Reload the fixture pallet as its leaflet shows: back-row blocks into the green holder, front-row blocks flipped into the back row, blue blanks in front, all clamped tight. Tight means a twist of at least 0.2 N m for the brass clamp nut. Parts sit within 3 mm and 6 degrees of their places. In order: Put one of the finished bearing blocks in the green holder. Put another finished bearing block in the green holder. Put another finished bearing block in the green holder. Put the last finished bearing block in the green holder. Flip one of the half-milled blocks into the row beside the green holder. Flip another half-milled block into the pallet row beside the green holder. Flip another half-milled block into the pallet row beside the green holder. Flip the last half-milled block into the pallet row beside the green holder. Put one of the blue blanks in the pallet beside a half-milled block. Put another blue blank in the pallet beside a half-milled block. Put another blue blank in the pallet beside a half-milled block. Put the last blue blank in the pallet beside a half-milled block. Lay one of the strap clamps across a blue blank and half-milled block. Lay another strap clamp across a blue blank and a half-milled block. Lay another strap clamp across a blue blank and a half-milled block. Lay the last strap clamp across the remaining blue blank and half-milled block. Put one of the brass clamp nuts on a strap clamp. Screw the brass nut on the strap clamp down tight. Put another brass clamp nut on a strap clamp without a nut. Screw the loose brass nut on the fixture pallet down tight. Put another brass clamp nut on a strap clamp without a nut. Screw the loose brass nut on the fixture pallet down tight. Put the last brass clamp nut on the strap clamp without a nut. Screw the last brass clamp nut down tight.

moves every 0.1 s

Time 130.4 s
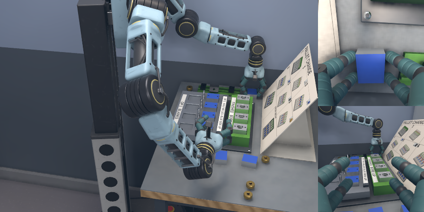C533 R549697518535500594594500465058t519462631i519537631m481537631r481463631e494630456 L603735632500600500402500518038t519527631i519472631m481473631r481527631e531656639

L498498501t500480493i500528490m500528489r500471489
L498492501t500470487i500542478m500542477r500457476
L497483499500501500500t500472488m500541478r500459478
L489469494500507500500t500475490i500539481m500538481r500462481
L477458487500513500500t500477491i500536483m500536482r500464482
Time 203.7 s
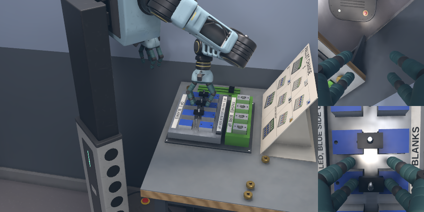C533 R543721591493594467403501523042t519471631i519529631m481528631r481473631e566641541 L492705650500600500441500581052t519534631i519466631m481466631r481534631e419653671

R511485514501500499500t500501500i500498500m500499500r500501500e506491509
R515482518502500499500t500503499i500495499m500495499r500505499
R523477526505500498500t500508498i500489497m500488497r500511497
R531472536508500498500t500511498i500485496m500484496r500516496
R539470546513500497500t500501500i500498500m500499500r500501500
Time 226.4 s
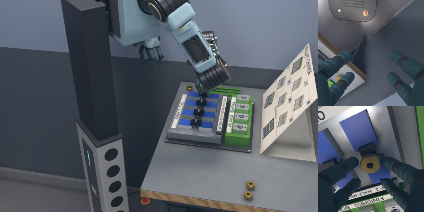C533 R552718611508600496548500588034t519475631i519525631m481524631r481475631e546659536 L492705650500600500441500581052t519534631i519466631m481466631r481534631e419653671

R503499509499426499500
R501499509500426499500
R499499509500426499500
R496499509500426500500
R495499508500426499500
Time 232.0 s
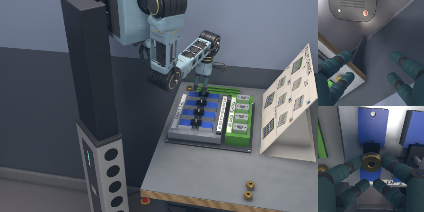C533 R544718614486599503477500403022t518482631i519520631m481510629r481490628e506667550 L492705650500600500441500581052t519534631i519466631m481466631r481534631e419653671

hold
hold
R498499499500501500500
Rt500505499i499492497m500501500r500499500
Rt500504500i499493498r500498501
R499500499t500505499i499492498r500499501
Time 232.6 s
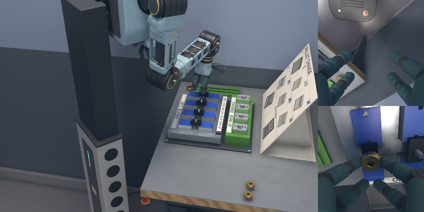C533 R544718614487599504467500405022t518481631i519519631m481511629r481489629e505667550 L492705650500600500441500581052t519534631i519466631m481466631r481534631e419653671

R499500499500495500500t500503499i500496499r500500501
R498500498500488500500t500500499i500501500m500499500r500501499
R498500495500472500500t500498499i500502500m500502500r500499499
R499500492500453500500t500496500i500504500m500504501r500496500
R500499490500437500500t500494500i500506500m500510501r500490501e535501484
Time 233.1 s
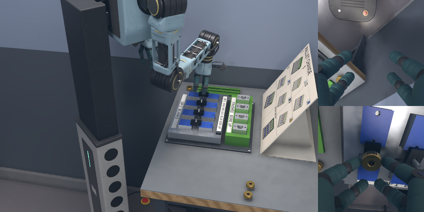C533 R543718613487599499502500400029t519478631i519523631m481513629r481487629e509668548 L492705650500600500441500581052t519534631i519466631m481466631r481534631e419653671

R503499489500428500500t500496501m500510502r500489502e541499482
R505499489500425501500t500498500i500502500m500509501r500491502e543497483
R506500489500424501500m500506501r500494501e542495485
R507500491500424501500i500499500e540493486
R508500492500423501500e539490487
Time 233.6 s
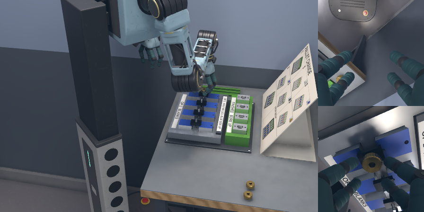C533 R545718609493599488583499444035t519475631i519526631m481524631r481476631e526667543 L492705650500600500441500581052t519534631i519466631m481466631r481534631e419653671

R510500495500424501500e538488489
R511500497500424501500r500499500
R511500499499424501500
R510500502499424501500
R508499504500424501500
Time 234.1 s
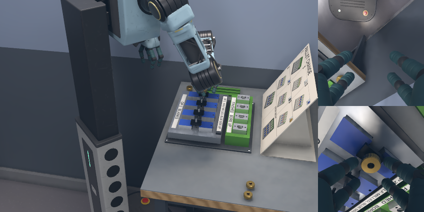C533 R550718609508599488582500557034t519475631i519525631m481524631r481475631e541662539 L492705650500600500441500581052t519534631i519466631m481466631r481534631e419652671

R507499506500424501500
R505499507500424500500
R504500508500424500500
R501500509500424501500
R499500509500424501500e527479496
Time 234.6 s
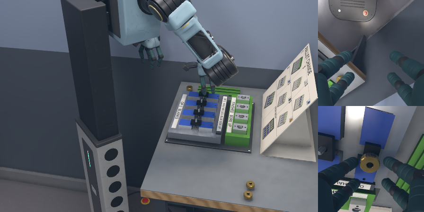C533 R552718613514599500499500600034t519475631i519525631m481524631r481475631e552655537 L492705650500600500441500581052t519534631i519466631m481466631r481534631e419652671

R497499509500424501500
R495499508500424500500
R493499507500423500500
R491499505500423500500
R490499503500424501500
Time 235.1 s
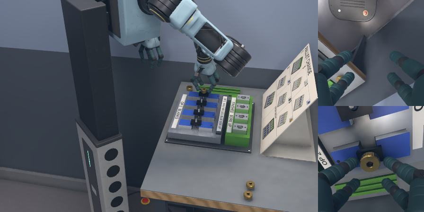C533 R549718617506599513407501536034t519475631i519525631m481524631r481475631e561646537 L492705650500600500441500581052t519534631i519466631m481466631r481534631e419653671

R489499501500424501500
R489500499500424500500
R489500497500424500500
R491499496500436500500
R494499497500459501500
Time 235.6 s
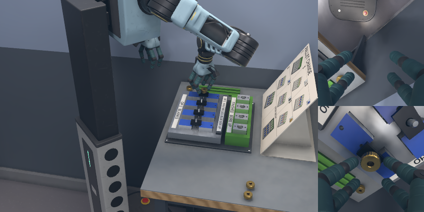C533 R545718616492599511420500440034t519475631i519525631m481524631r481475631e567639540 L492705650500600500441500581052t519534631i519466631m481466631r481534631e419653671

hold
hold
hold
hold
R500499499500501500500t500504500i500495500m500496500r500504500
R500499499500502500500
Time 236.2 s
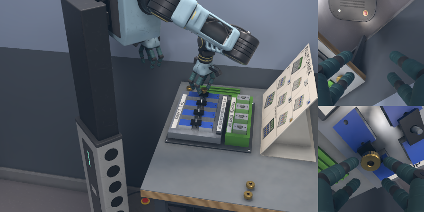C533 R545718616490599510426500432033t519476631i519524631m481524631r481476631e568638540 L492705650500600500441500581052t519534631i519466631m481466631r481534631e419653671

R500499499500504499500t500504500i500495500m500496500r500504500
R500500499500508499500t500504500i500495500m500496500r500504500
R501500500500515500500t500504500i500495500m500496500r500504500
R502500501500525500500t500499500i500499499m500496500r500504500
R505500502500541500500t500501500i500497499m500499500r500501500
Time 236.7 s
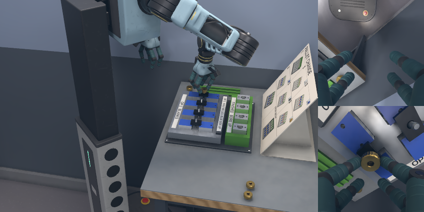C533 R545718616492599511417500445024t518480631i519520632m481518631r481482631e567639540 L492705650500600500441500581052t519534631i519466631m481466631r481534631e419653671

R507500501500557500500t500505498i500491497m500495498r500505498
R509500500501567500500t500507498i500490497m500494498r500506498
R509500499501572499500m500494498
R509499497500574499500
R508499495500575499500
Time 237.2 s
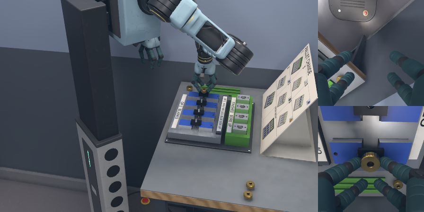C533 R549718617504599513405500530022t518480631i519519631m481511629r481488629e562646537 L492705650500600500441500581052t519534631i519466631m481466631r481534631e419653671

R507500493500575499500e484517500
R506500491500575499500
R504500490500574499500
R502499489500574499500
R499499489501574499500
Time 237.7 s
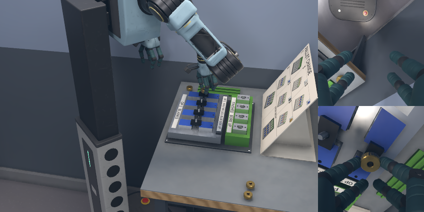C533 R552718613513599502479500598022t518480631i519519631m481511629r481488629e554653537 L492705650500600500441500581052t519534631i519466631m481466631r481534631e419653671

R497499489500575499500
R495500489500575500500
R493500490500575500500
R491500492500574499500
R490500494500574499500e472514508
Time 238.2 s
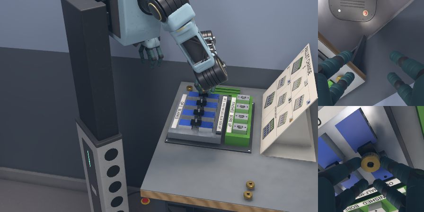C533 R551718609509599490575500566022t518480631i519519631m481511629r481488629e543660538 L492705650500600500441500581052t519534631i519466631m481466631r481534631e419653671

R489500496500574500500
R488500498500574500500
R488500500500574500500
R489500502499574500500
R489500504499574500500
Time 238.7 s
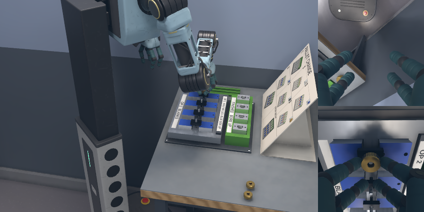C533 R547718608497599487597500478022t518481631i519519631m481511629r481488629e530666541 L492705650500600500441500581052t519534631i519466631m481466631r481534631e419653671

R490500506500574499500e463507512
R492500507500574499500e463505512
R494500508500574499500e462504514
R496500509500574500500e461502516
R498500509500571500500e462500517
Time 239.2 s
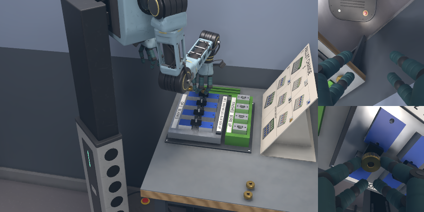C533 R544719611487599496529500404022t518481631i519519631m481511629r481488629e514668546 L492705650500600500441500581052t519534631i519466631m481466631r481534631e419653671

R499499507500551500500
R499499504500529499500
hold
R499500500
hold
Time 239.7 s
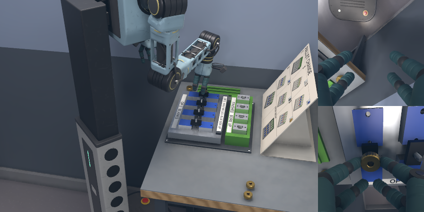C533 R544719614487599503473500404022t518481631i519519631m481511629r481488629e507668549 L492705650500600500441500581052t519534631i519466631m481466631r481534631e419653671

hold
R499499498500491500500t500503499i500495499
R498499497500480500500t500499500i500499500
R499499494500461500500t500498500i500502500m500502500r500498500
R500500491500444500500t500496500i500504500m500505500r500495500
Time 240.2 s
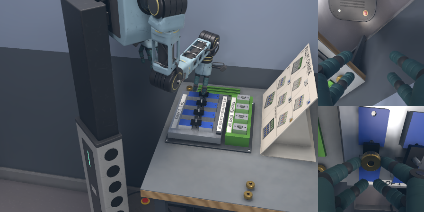C533 R543718613487599502486500401024t518480631i519520631m481511629r481488629e510668548 L492705650500600500441500581052t519534631i519466631m481466631r481534631e419653671

R502500490500433501500t500495500i500505499m500510501r500491501e539499484
R504500489500427501500t500497501i500504500m500510502r500491502e542497484
R506499489500425501500t500499500m500509502r500492502e542494485
R507499490500425501500i500501500e541492486
R508500492500425501500r500497501
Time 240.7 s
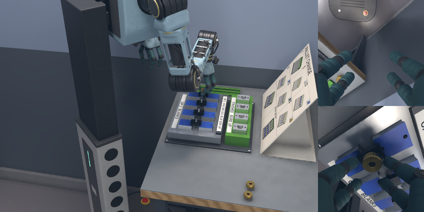C533 R545718609493599489580499440034t518475631i519525631m481523631r481477631e526667542 L492705650500600500441500581052t519534631i519466631m481466631r481534631e419652671

R509500494500425501500m500502500r500498500
R510500497500425501500
R511499499500425501500m500501500r500499500
R510500501500425501500
R509500503499425500500
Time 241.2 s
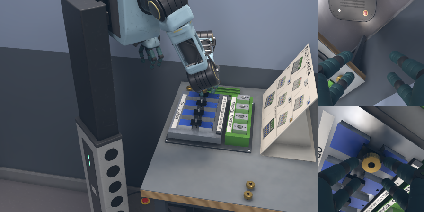C533 R549718609506599488591500541034t518475631i519525631m481525631r481475631e540662539 L492705650500600500441500581052t519534631i519466631m481466631r481534631e419652671

R508500505500425500500
R506499507500425500500e531481494
R504499508500425501500
R502499509499425501500
R500500509499425501500
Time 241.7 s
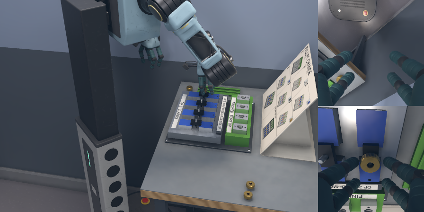C533 R552718612514599498518500598034t518475631i519525631m481525631r481475631e552655537 L492705650500600500441500581052t519534631i519466631m481466631r481534631e419652671

R498500509500425500500
R496499508500425500500
R493499507500424500500
R492499506500424501500
R491500505500425501500
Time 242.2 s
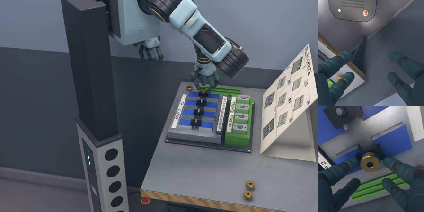C533 R550719616510599510422501563034t518475631i519525631m481525631r481475631e560647537 L492705650500600500441500581052t519534631i519466631m481466631r481534631e419652671

R490500502500425501500
R489499500500425500500
R489499498500424500500
R490499496500424500500
R491499494500425501500
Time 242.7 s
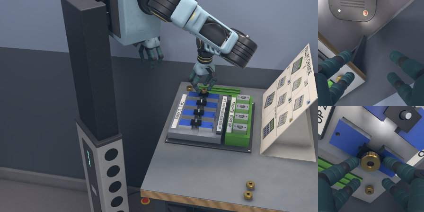C533 R546719617495599513407501462034t518475631i519525631m481525631r481475631e567640539 L492705650500600500441500581052t519534631i519466631m481466631r481534631e419652671

R492499493500429501500
R495499494500448501500
hold
hold
hold
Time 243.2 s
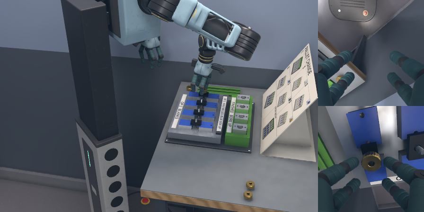C533 R544718614487599505460500408034t518475631i519525631m481525631r481475631e569636543 L492705650500600500441500581052t519534631i519466631m481466631r481534631e419652671

hold
hold
Rt500504500i500495500m500496500r500505500
R499500499500502500500
R499500499500504500500t500504500i500495500m500496500r500505500
R500500500500508500500t500504500i500495500m500496500r500505500
